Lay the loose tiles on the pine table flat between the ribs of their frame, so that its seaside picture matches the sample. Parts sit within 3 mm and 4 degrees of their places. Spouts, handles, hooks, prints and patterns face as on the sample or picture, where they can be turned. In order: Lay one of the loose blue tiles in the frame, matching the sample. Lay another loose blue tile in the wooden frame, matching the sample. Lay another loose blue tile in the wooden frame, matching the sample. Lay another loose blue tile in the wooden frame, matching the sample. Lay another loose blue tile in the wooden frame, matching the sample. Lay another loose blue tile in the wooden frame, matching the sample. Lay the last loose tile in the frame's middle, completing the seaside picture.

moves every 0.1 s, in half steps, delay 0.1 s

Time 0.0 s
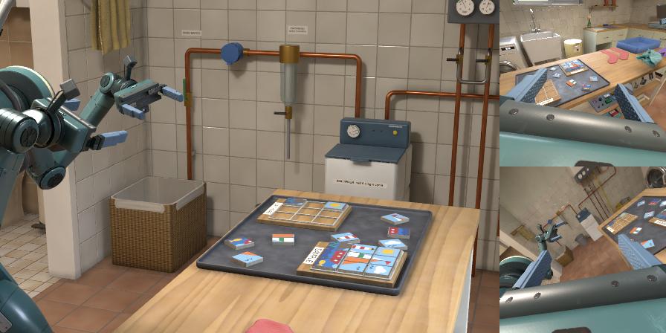C515 R431570598547510588579539454110e376634540 L444587718566512426426526438110e360638755

hold
R500494500 L500494500
R500482500e500482500 L500482500e500482500
R500466500e500464500 L500464500e500464500
R500452500e501452498 L500452500e501454503
R500448500e506450496 L500448500e504452504
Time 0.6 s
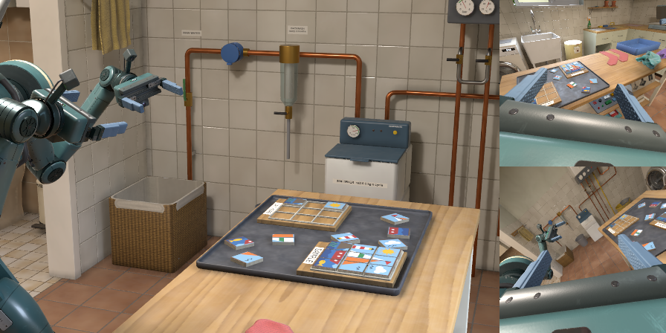C515 R431565598547510588579539454110e377630539 L444581718566512426426526438110e360634755

R500452500e504452497 L500452500e503454504
R500458500e500458500 L500458500e500458500
R500462500e497460501 L500462500e499460497
R500470500e493468505 L500470500e495466493
Re492484507 L500486500e493480492
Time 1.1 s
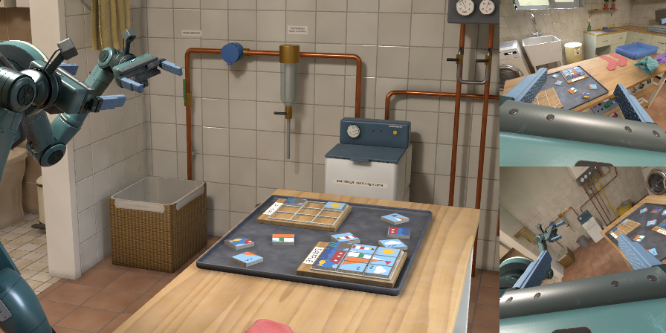C515 R431553598547510588579539454110e377618539 L444569718566512426426526438110e361622756

hold
hold
hold
R500498500
hold
B501502499
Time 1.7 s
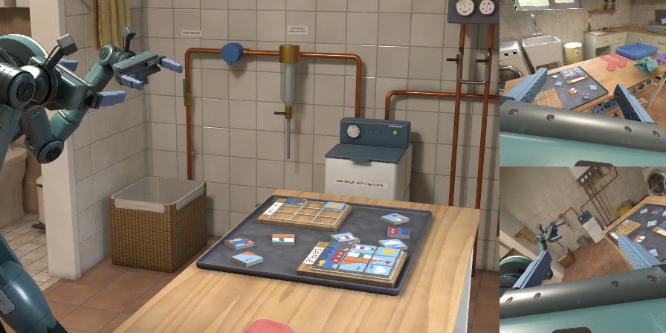C515 R431552598547510588579539454110e376616540 L444568718566512426426526438110e360619755

B503505496
B505509493
B508513490
B510517487
B512521485
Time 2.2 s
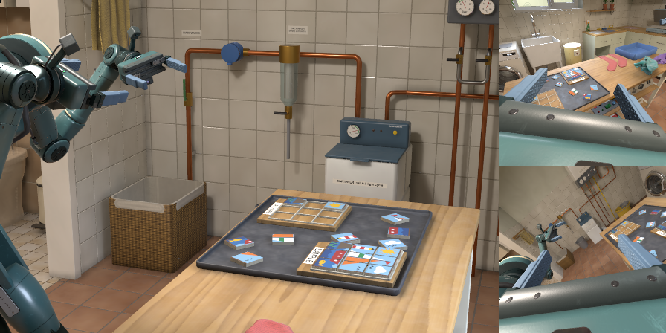C515 R432552600548510587578539452110e377616542 L448568719565512425425526439110e365619758

B514524483
B516527480
B517529478
B519532476
B520534475
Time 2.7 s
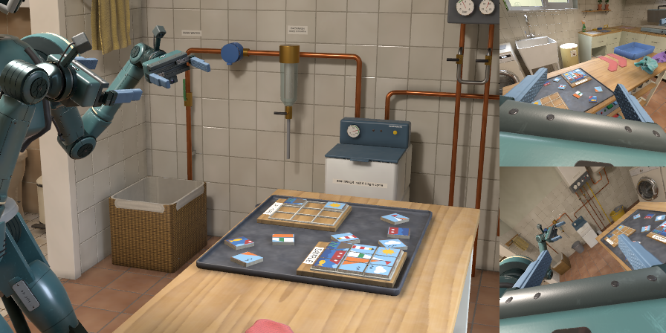C515 R439552605554510584575539447110e380616552 L463568724560512421421526445110e382619767

B522535473
B522537472
B523538471
B523539471
B523538471
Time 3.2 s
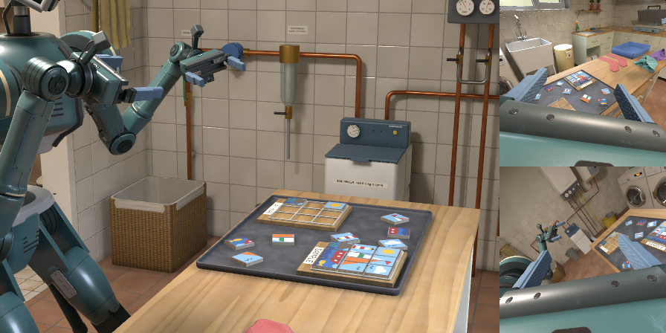C515 R449552613562510578569539440110e385616565 L484568728551512415416526453110e408619780

B523538471
B523538472
B523538472
B522536473
B521534474
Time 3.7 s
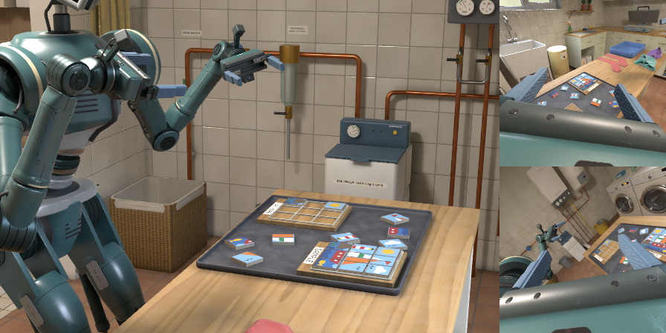C515 R460552619570510571562539433110e392616579 L508568730542512410411526462110e438619790

B519532476
B517530478
B516527480
B514524482
B512521484
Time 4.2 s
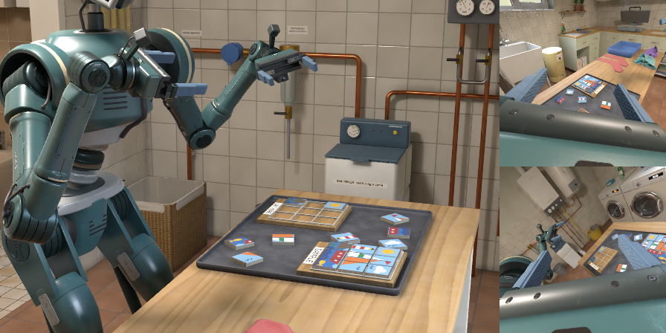C515 R470552624576510564556539427110e398616589 L528568730534512407408526470110e463619795

B510518487
B509514490
B506510492
B504506495
hold
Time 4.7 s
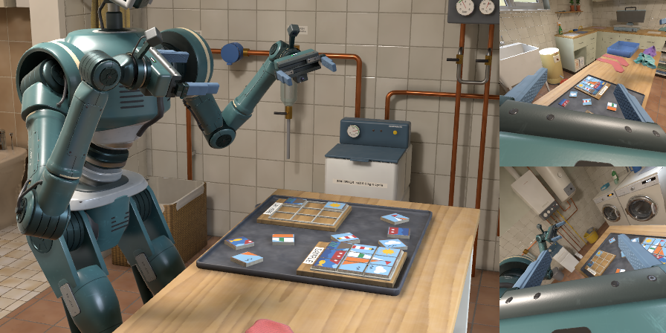C515 R476552626579510561553540425110e402616595 L538568729530512405407526474110e476619797

hold
hold
hold
hold
hold
L504500500
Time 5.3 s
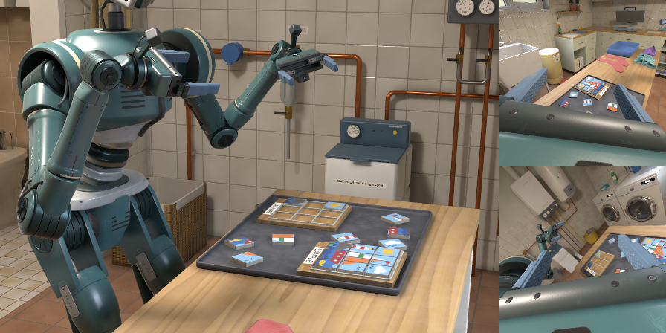C515 R476552626579510561553539425110e402616595 L539568729529512405407526474110e477619797

L513500500500498496500
L525500499499494488500
L539500497499490484500
L555502498502486479500
L566504498505482473500
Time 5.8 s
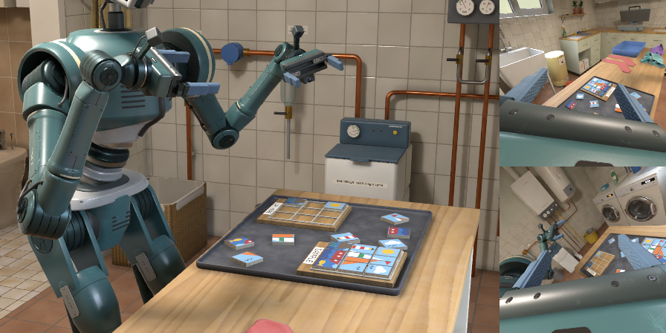C515 R476552626579510561553539425110e402616595 L544568729534509406410532471110e479620796

L578506497505480469500
L587506497507476463500
L597508495514472458500e529506474
L602512493522470453500e533506470
L606514490527468446500e536504469
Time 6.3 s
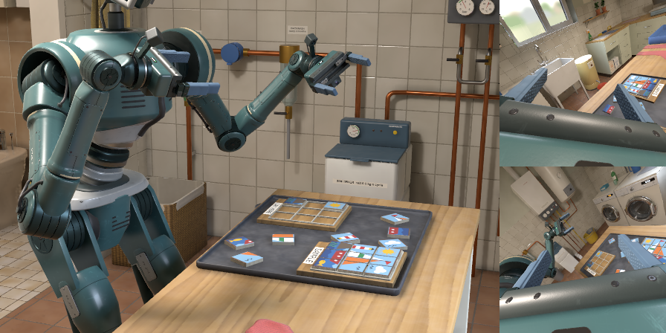C515 R476552626579510561553539425110e402616595 L565569728553502415431559458110e485621792

L606514489534466441500e538502470
L605512483543466437500e539500466
L599508476552464432500e542496465
L590504467561464428500e543494463
L580498457570464423500e544492462
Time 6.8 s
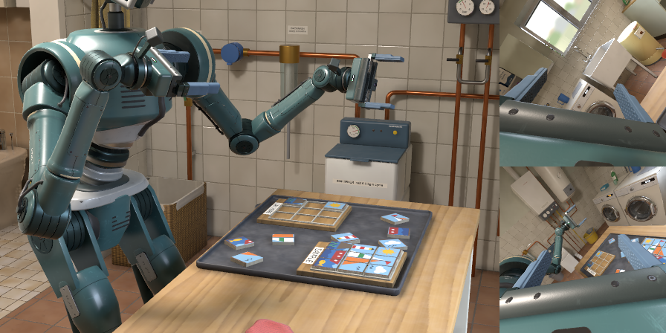C515 R476552626579510560553539425110e402616595 L593572724575492434486595473110e495621783

L566490444577466418500e545488460
L551482429583468412500e546484458
L533476416588470405500e544480457
L514474402593472399500
L495474385596474394500
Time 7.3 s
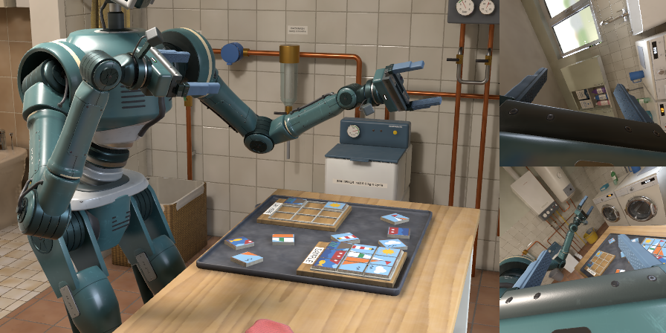C515 R476552626579510560553539425110e402616595 L609569708580472447555570545110e508617773

L476480374596478389500
L457492367596484385500
L442510366593488381500
L432532369589494377500
L427554378585502375500
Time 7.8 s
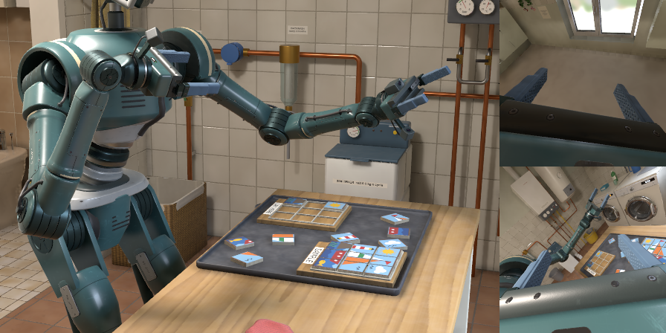C515 R476552626579510560553539425110e402616595 L602565675552455427551447568110e518609763

L427576396583510376500e535452480
L431596418578518380500e533448483
L442612446573526387500e529450483
L455620473569532394500
L470624501566536401500
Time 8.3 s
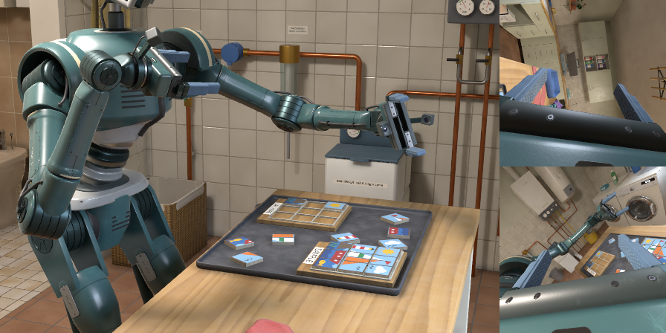C515 R476552626579510561553539425110e402616595 L585583650511483402467406513110e527597756

L484620523563538411500
L497610541559540422500
L509598558556540434500
L515584568552538446500
L519568570547536456500
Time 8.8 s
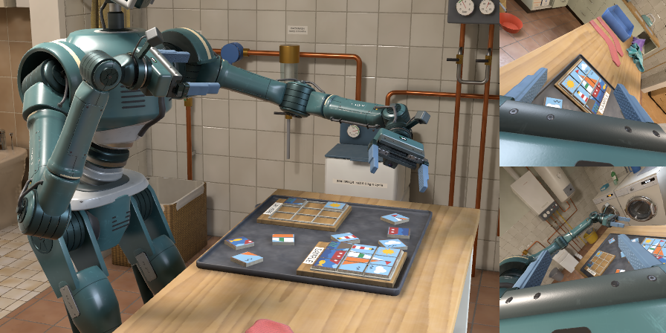C515 R476552626579510561553539425110e402616595 L581616655487547413405468496110e531588753

L521552569540532464500
L519538564534526472500
L517528556529520479500
L514518543522516487500
L510512530515510492500
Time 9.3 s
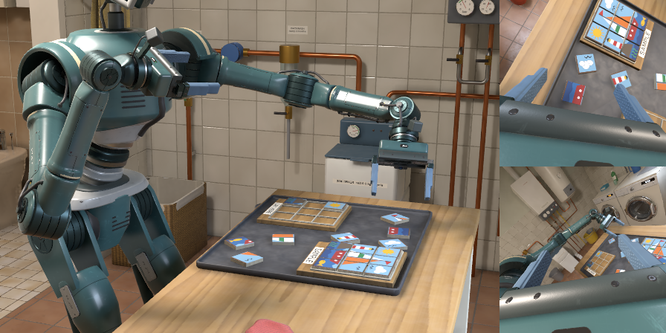C515 R476552626579510561553539425110e402616595 L586630672488578439401497516110e533582751

hold
L500502504503502499500
hold
hold
hold
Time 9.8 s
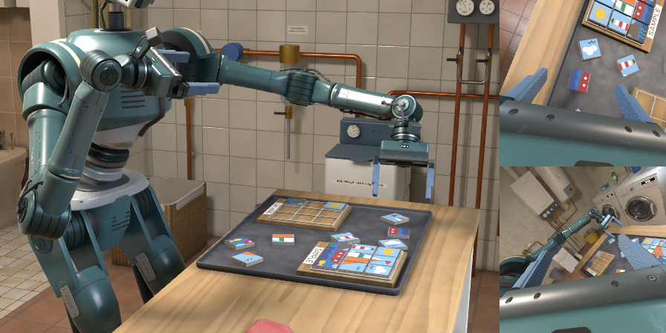C515 R476552626579510561553539425110e402616595 L587632676488583446402500521110e533581751

hold
L499500497498500499460
L498504495500500500460
L498518490500500500460
L496532485500502500500
L496546485500502500460
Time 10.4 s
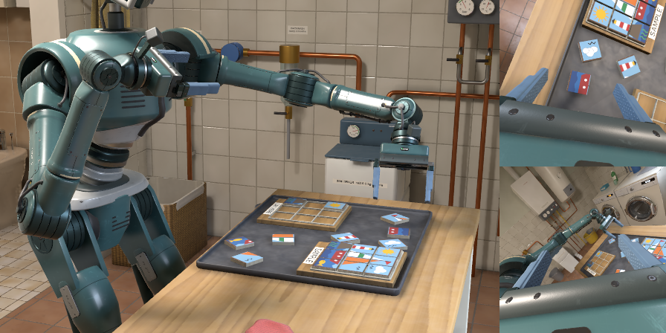C515 R476552626579510561553539425110e402616595 L587634674488583445402500522103e533581750

L497550487500502500464
L497538492
L499522497
L500508500
hold
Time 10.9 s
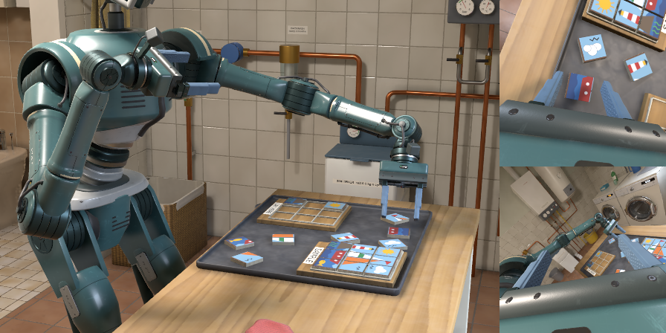C515 R476552626579510561553539425110e402616595 L586643672487583445403500523063e532585744

L500500500
hold
L502502501
L502508501
L500516500
L500524500
L500528500
